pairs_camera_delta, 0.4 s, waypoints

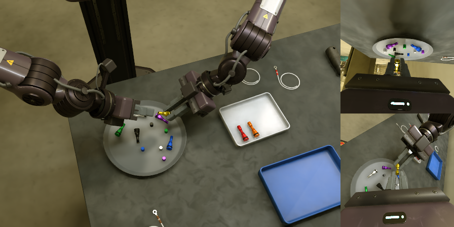R -60 -5 812, 68 13 72, 70 14 -70, 9. L -1 -1 864, -73 52 43, 33 83 -46, 15. Base. Camera 824, 1 -48 -88

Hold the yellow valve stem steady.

R: position x=+7 y=+2 z=+5 rotation rx=-3.1 ry=-0.7 rz=-2.9 grip=-9 | L: position x=+2 y=-2 z=+1 rotation rx=+0.0 ry=+0.2 rz=+0.1 grip=-15 | base forward=+0 left=+0 turn_left=+0.0
